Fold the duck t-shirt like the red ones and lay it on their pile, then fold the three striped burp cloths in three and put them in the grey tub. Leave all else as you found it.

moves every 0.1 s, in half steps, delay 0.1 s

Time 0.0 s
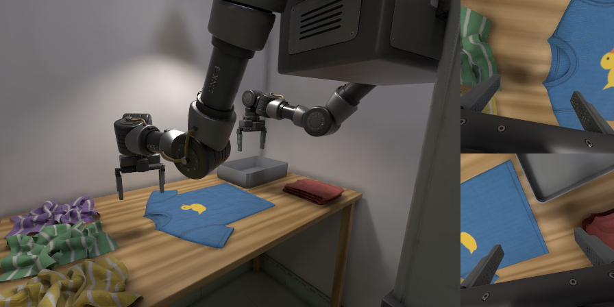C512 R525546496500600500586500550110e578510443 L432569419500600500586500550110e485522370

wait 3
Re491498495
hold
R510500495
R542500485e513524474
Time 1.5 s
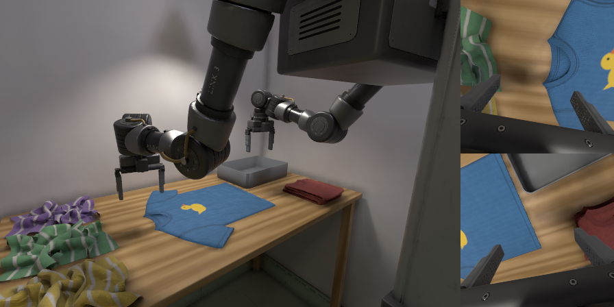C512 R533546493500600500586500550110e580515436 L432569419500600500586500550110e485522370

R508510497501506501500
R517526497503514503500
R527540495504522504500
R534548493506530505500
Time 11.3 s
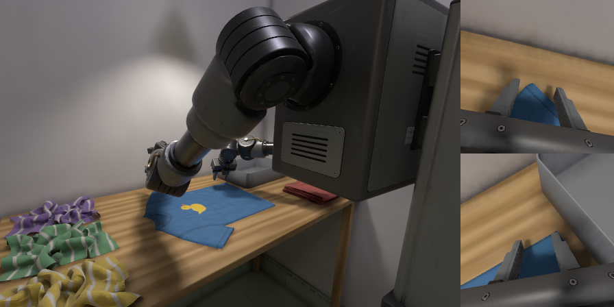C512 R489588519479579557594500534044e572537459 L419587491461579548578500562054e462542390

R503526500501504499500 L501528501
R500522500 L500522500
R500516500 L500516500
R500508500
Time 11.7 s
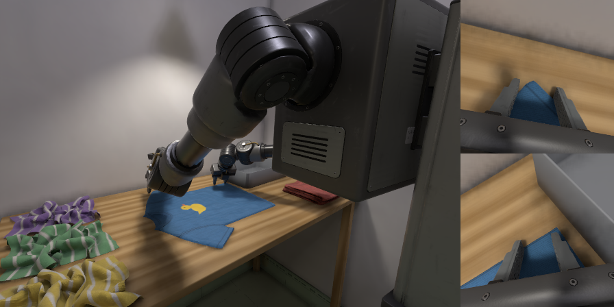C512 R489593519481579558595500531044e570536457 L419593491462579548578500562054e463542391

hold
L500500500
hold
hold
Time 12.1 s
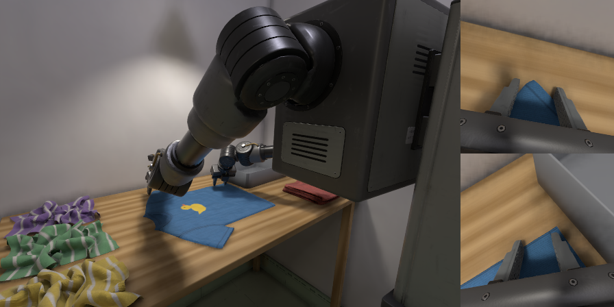C512 R489594519481579559595500532044e569536457 L419594491462579548578500562054e463542391

hold
R501504499 L501502499
R500506500 L500506500
L500506500
hold
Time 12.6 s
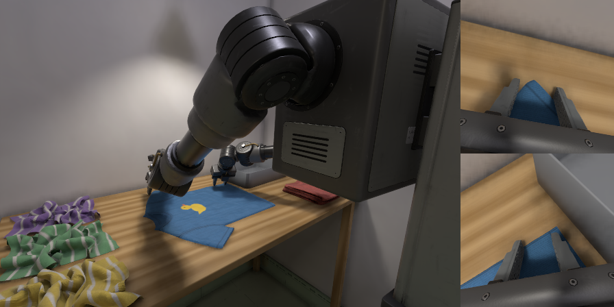C512 R489594519481579559595500532044e569536457 L419595491462578549578500562054e463542391

R501506501
hold
R500506500499500501495 L500504500499500499494
hold
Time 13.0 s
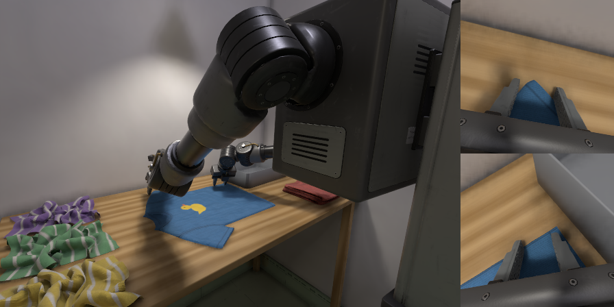C512 R489594519481578559595500532044e569536457 L419595491461578549578500562054e463542391

R500506500499500499492 L501504501
R500506500499500499504
hold
R500506500500500500497 L501504501500500500493
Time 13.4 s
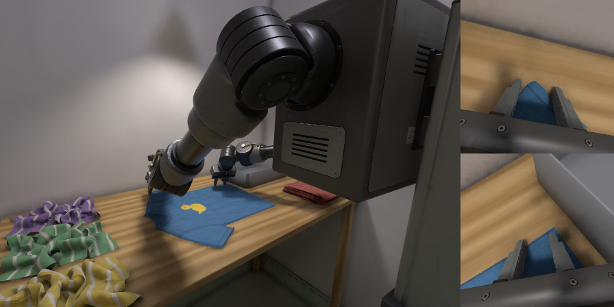C512 R489594519481579559595500531036e569536457 L419595491462579548578500562048e463542391

hold
R499506499497500500494 L500504503
hold
hold
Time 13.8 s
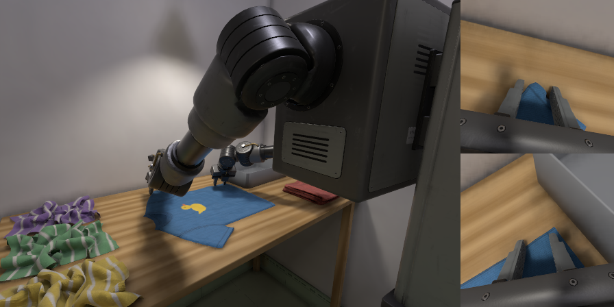C512 R489594519481579559595500531037e569536457 L419595491462579548578500562041e463542391

R499506501500500500500
R499506501500500500496 L500504503500500500493
hold
hold
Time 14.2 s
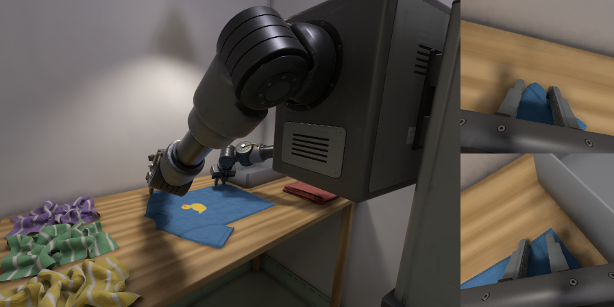C512 R489594519481579559595500531028e569536457 L419595491461578549578500562039e464542391

R497506500
R497506500500500500494 L500504500499500499493
hold
L500504503
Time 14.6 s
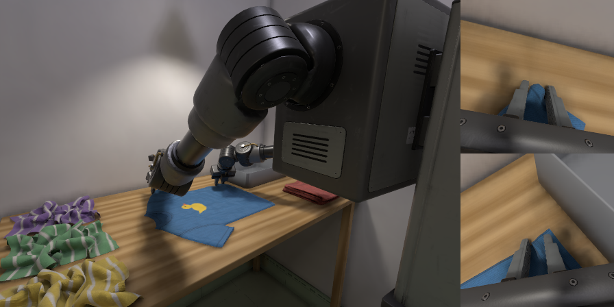C512 R488594519481578559595500531022e569536457 L419595491462579548578500562028e464542392

R500506500497500500495 L500504503500500500493
R497506500
R497506500500500500497
R497506500500500500500
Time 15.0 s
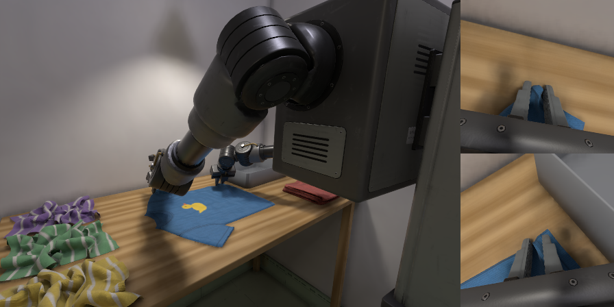C512 R488594519481579559595500531014e568536456 L419595491462579548578500562020e464542392

hold
R497506500499500499496 L499504501500500500490
L500504503500500500490
L501504501500500500503
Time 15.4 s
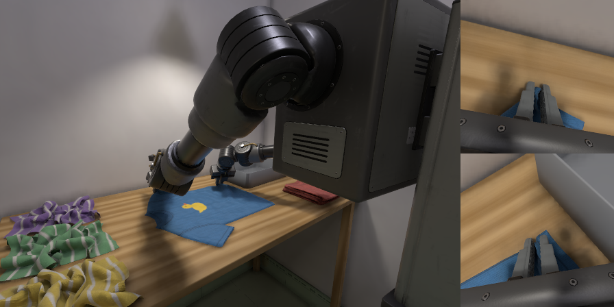C512 R488594519481579559595499531010e568536456 L419595491462579548578500562011e464542392

hold
hold
R499506499499500501497 L499504501499500499493
R497506500499500501496 L499504501499500499493
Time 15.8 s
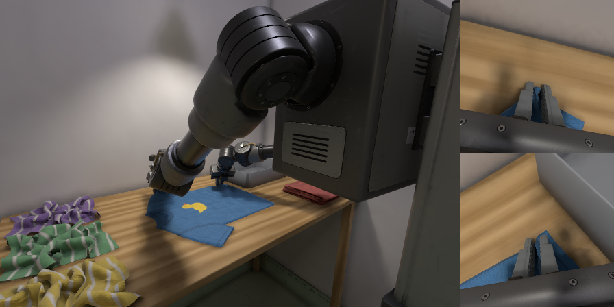C512 R488594519481579559595499531006e568535456 L419595491461578549578500562014e464542392

R497508500 L500504503
R497508500500498500504 L500504503500502500504
hold
L500504503500500500500
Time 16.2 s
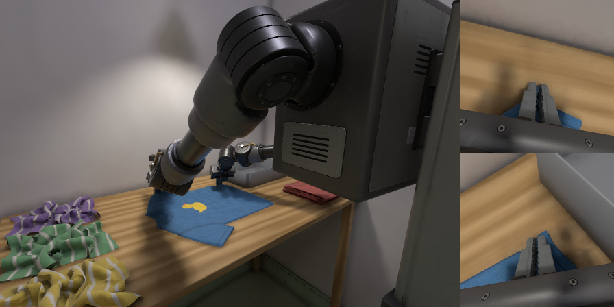C512 R487594519481578559595500531006e568536456 L419595491462579549579500562007e464542392

R500508500497500500495 L500504503500500500494
hold
R497508500
hold
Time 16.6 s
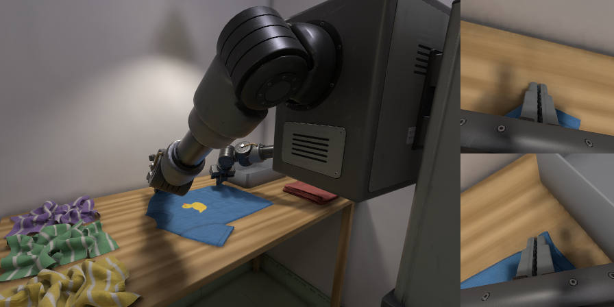C512 R488594519480579559595500531003e568536456 L420595492462579549579500562003e464542392

hold
L500504503
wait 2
R497500500 L500494500
R497492500499498499500 L501482499
R496480499500496500500 L500464494
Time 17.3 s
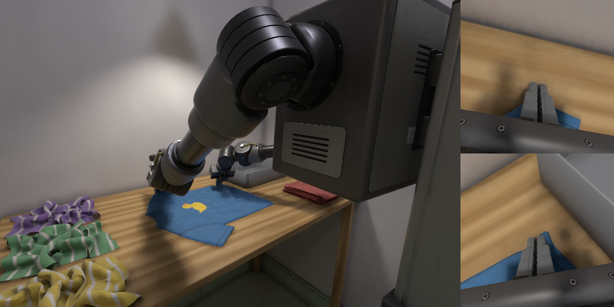C512 R487594519481579559595500531003e568536456 L420594492462579549579500562003e464542392

R494468497 L502452489
R497466497501496501500 L504446487
R496468499501494501500 L504448487
R494472500501492501500 L504452490501500501500
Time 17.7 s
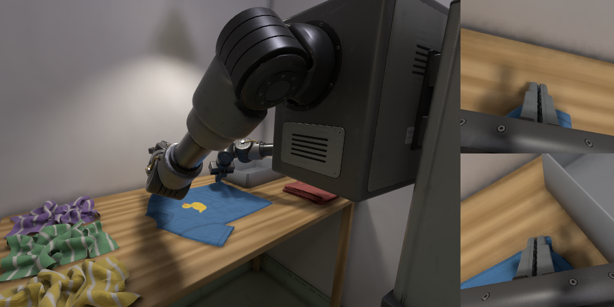C512 R486589518479579558594500534003e569536458 L420585490462579549579500562003e462544389

R493470502504490501500 L504452490503500503500
R494470500506490503500 L504450487504498504500
R493470499506490503500 L505448486504500504500
R493472499506490503500 L505450486504500504500
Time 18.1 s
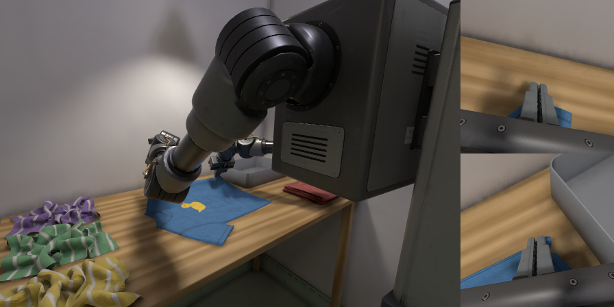C512 R485582518474577559592500540003e572536460 L421574487460577550578500562003e462546386

R493474502506488503500 L504452487506500503500
R492474503506488503500 L505450486506500503500
R492474503504490501500 L505450486504500504500
R492474500503490503500 L505450483504500504500
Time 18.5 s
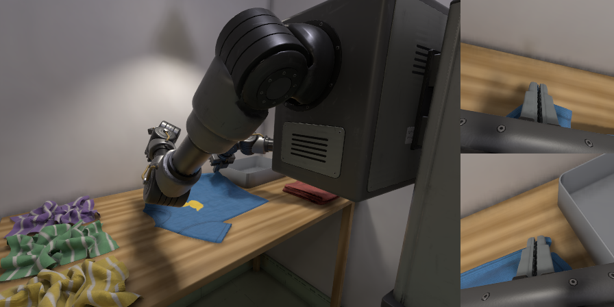C512 R483576518468574559588500547003e574536461 L422564484459574553579500562003e462548384

R492476500504488504500 L505454483504500504500
R493482502506490503500e507492512 L505462486
R494488503504494501500 L504472490501500501500
R497494503 L501486496501500501500
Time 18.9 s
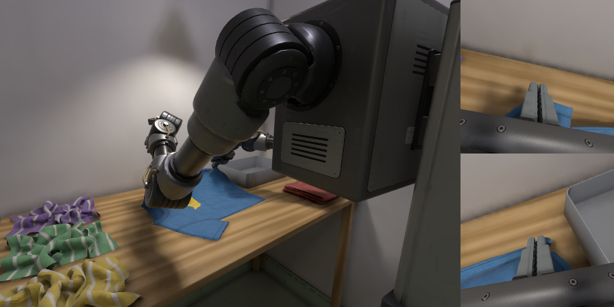C512 R482572519462571559584500554003e576535463 L423554480457571555579500562003e463549384

hold
hold
L500498500
hold
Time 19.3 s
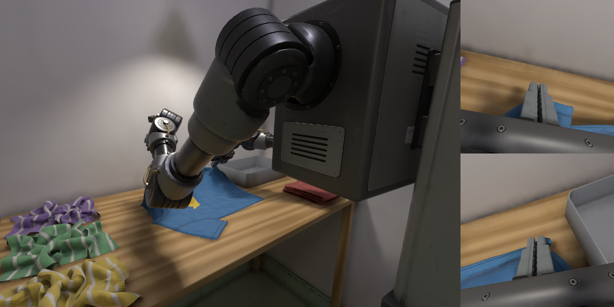C512 R481571519461571559584500555003e576535464 L423552480456571556579500562003e463549384

hold
hold
L501498501
hold
hold
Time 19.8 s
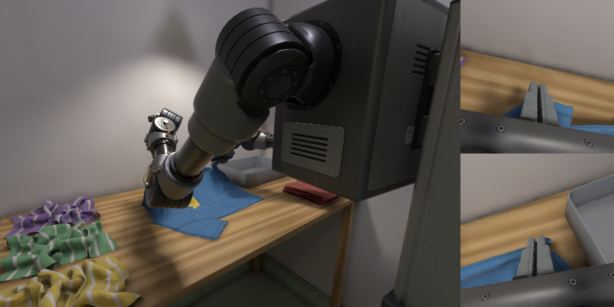C512 R481571519462571559584500555003e576535464 L423552480456571556579500562003e463549384

hold
R500498500
R500492500e500494500 L500494500e497492500
R500480500e500484500 L501482499e497480500
R501470499e500470500 L501468499e497468500
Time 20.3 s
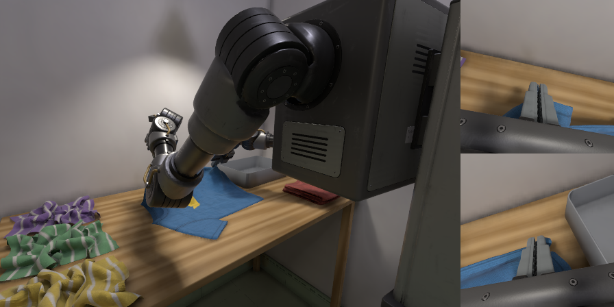C512 R481570519462571559584500555003e576534464 L424551480456571556579500562003e463548384

R501460499e500460500 L501458499e501460501
R501450499e500456500 L499450499e502456504
R500448500e500456500 L500450500e503456506
R500450500e500456500 L500450500e502456504
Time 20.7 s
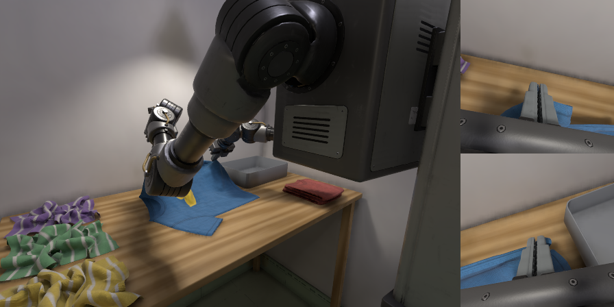C512 R481562519461571559584500555003e576526464 L424543480456571556579500562003e463540384

R500456500e500456500 L500454500e501456501
R500458500e500458500 L500458500e500456500
R501458499e500458500 L501458499e500458500
R501458499e501458501 L501456499e500458500
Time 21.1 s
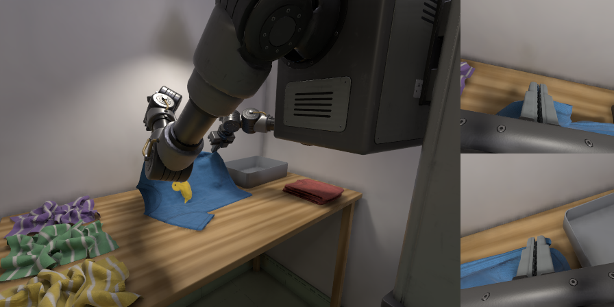C512 R481553519462571559584500555003e576517464 L423534480456571556579500562003e464531385

R500460500e500458500 L500460500e500458500
R500460500e500458500 L500460500e499458499
R500460500e500460500 L500460500e499458499
R500460500e500460500 L500460500e500460500
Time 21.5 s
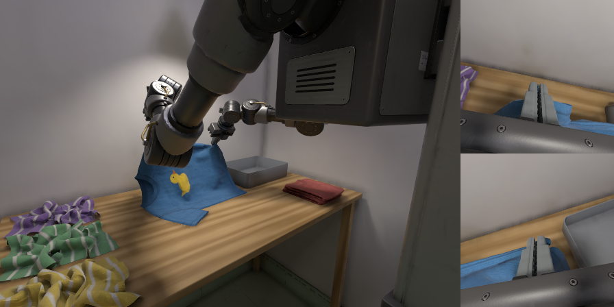C512 R481543519462571559584500555003e576508464 L424524480456571556579500562003e463522385

R500458500e500460500 L500458500e501460501
R500458500e500460500 L501458499e501460501
R501460499e500460500 L501460499e499460499
R501460499e500460500 L500460500e499460499
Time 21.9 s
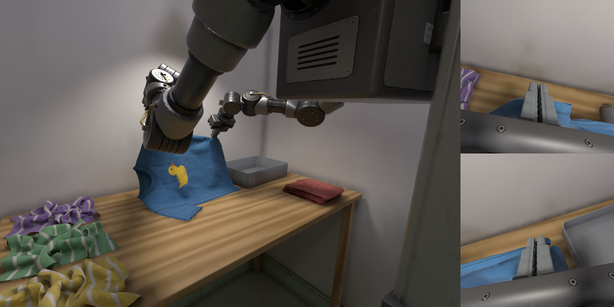C512 R481534519461571559584500555003e576499464 L424515480456571556579500562003e463513385

R500464500e500460500 L500464500e500460497
R500472500e501460499 L500472500e498462493
R500484500e501476499 L501484499e497476494
Le499492499
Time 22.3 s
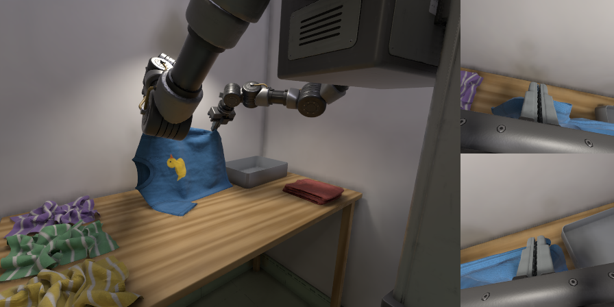C512 R481526519461571559584500555003e576491464 L424507480456571556579500562003e463504384

L500500500
hold
hold
hold
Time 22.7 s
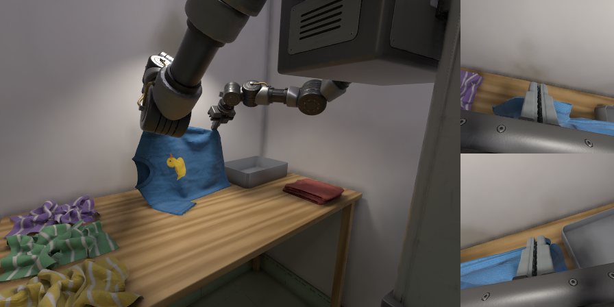C512 R481526519462571559584500555003e576490464 L424507480456571556579500562003e463503384

hold
R500484500503498503500 L500484500503500503500
R499468501504498504500 L500468500504500504500
R500452503509498505500 L500450497509500505500
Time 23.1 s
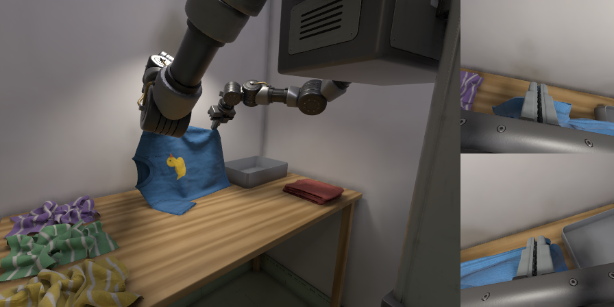C512 R481525519461570560583500555003e576490464 L424506480456570556579500562003e463503384

R497438503512496508500 L501438499512500508500
R496430502513496509500 L500430497512500511500
R496430502513496509500 L500430497512500511500
R494430503513496509500 L500430500513500509500
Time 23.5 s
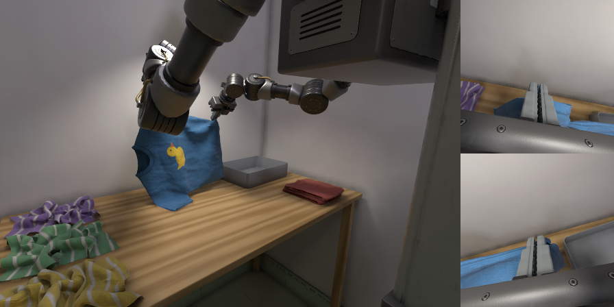C512 R480513520456563564582500557003e579489467 L424494480452563561579500562003e461502384

R496432504513496509500 L500432500513500509500
R496432504513496509500e511478521 L500432497513500509500
R497430503513496509500e511476521 L500430497513500509500
R497428503513496509500e509478520 L500428497513500509500
